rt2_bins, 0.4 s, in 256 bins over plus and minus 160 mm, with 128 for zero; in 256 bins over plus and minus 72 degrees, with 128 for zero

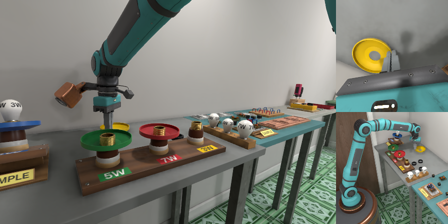R 827 125 780, 0 0 -100, -79 61 0, 1. Camera 226 237 978, 84 -50 -21, -50 -87 5

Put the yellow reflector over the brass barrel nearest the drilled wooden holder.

0 128 127 138 128 128 127 255
